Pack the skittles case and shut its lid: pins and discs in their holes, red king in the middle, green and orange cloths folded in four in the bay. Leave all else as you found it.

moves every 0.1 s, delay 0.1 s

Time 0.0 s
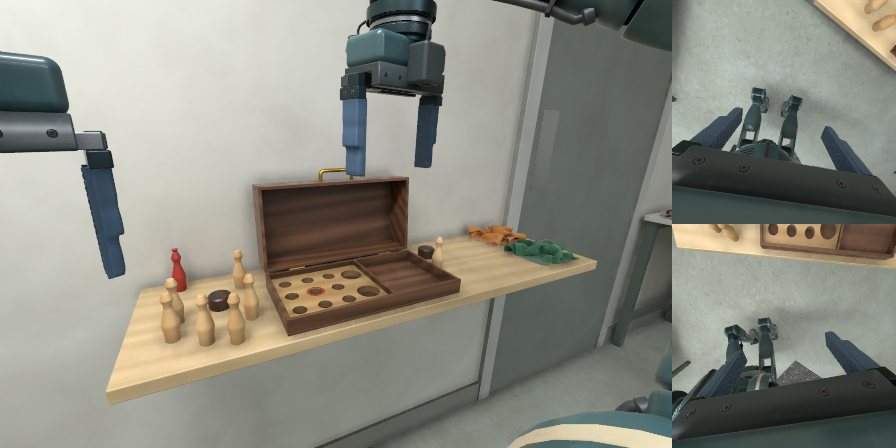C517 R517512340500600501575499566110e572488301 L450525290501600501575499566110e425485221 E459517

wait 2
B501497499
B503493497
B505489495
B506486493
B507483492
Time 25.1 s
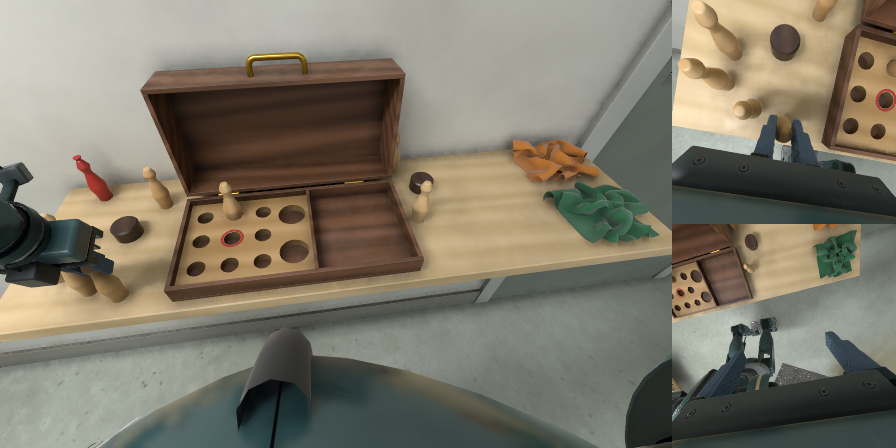C548 R576500316501600501599499514110e601476252 L409601316495594534599500514020e367549237 E492548

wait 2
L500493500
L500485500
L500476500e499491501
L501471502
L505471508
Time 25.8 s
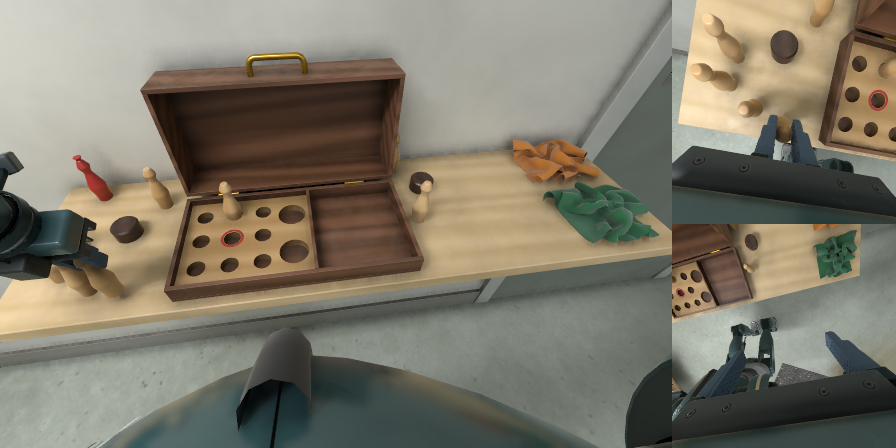C548 R576500316501600501599499514110e601476252 L409594316495594534599500514020e367546238 E492548

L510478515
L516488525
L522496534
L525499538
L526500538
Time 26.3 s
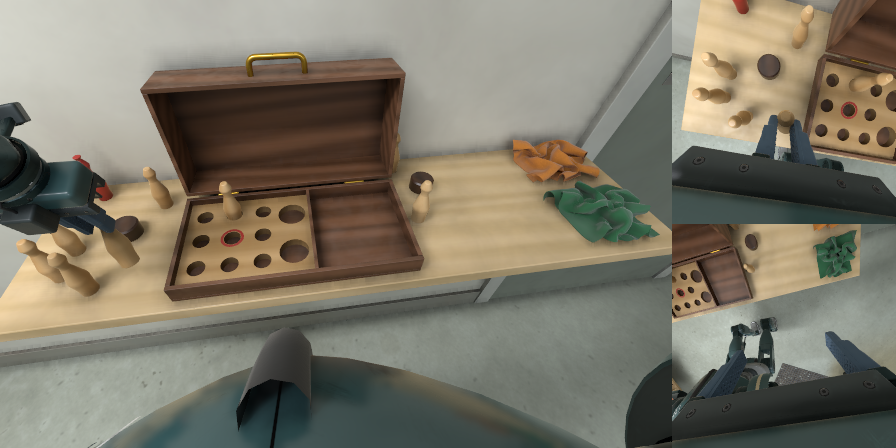C548 R576500316501600501599499514110e601476253 L417586328495594534599500514004e373549257 E492548

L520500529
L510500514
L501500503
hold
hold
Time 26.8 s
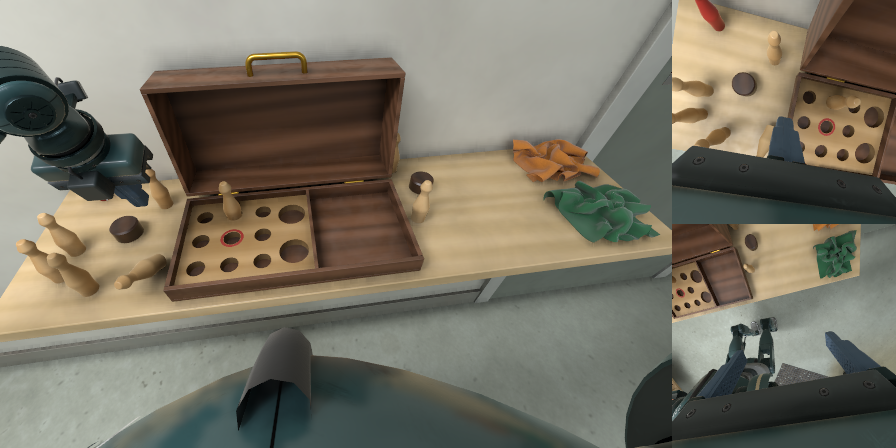C548 R576500316501600501599499514110e601476253 L423586338495594534599500514000e377551265 E492548

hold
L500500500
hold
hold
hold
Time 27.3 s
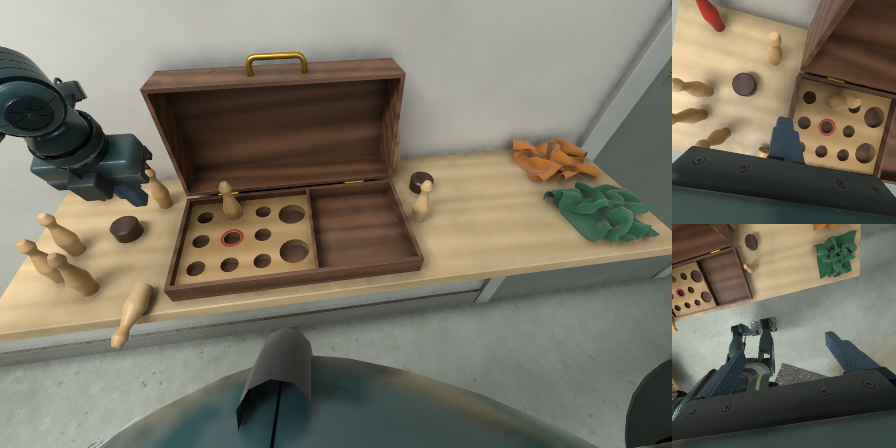C548 R576500316501600501599499514110e601476253 L423586338495594534599500514000e377551265 E492548

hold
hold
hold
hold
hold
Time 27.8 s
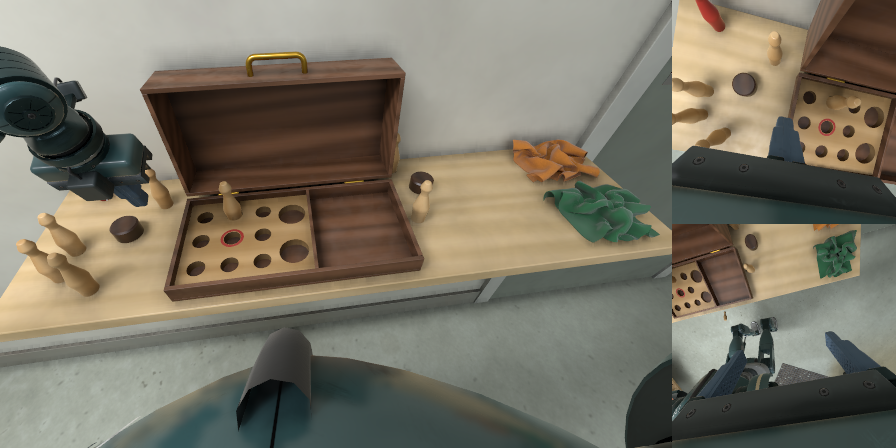C548 R576500316501600501599499514110e601476253 L423586338495594534599500514000e377551265 E492548

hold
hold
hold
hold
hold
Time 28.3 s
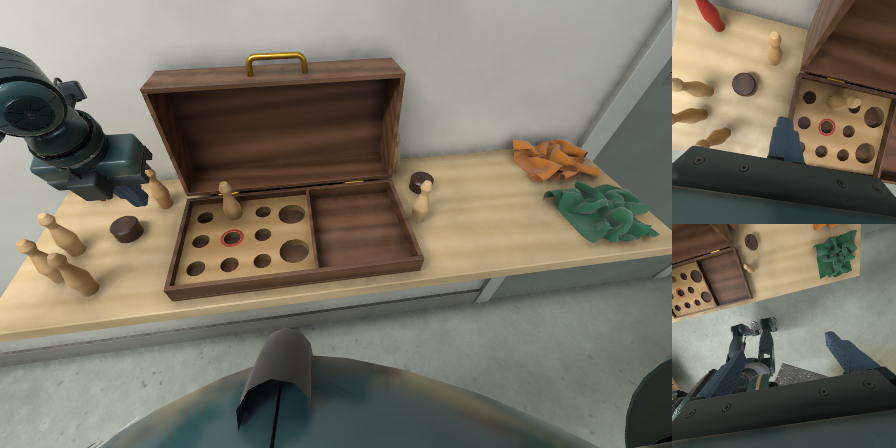C548 R576500316501600501599499514110e601476252 L423586338495594534599500514000e377551265 E492548

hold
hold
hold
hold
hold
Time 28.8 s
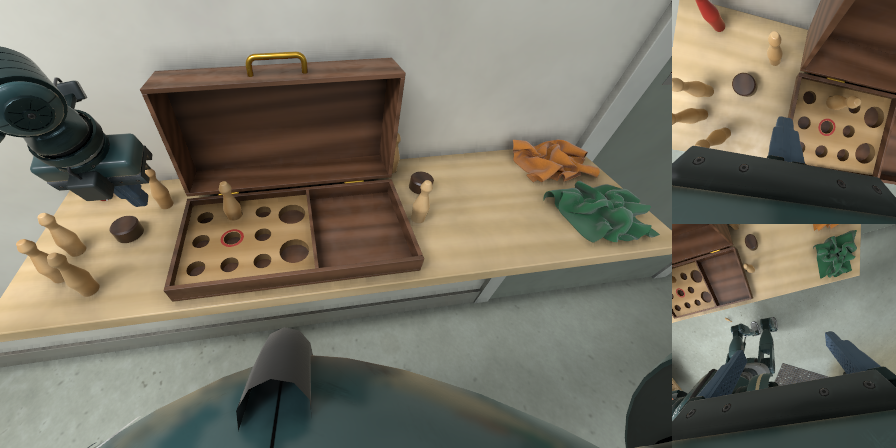C548 R576500316501600501599499514110e601476252 L423586338495594534599500514000e377551265 E492548

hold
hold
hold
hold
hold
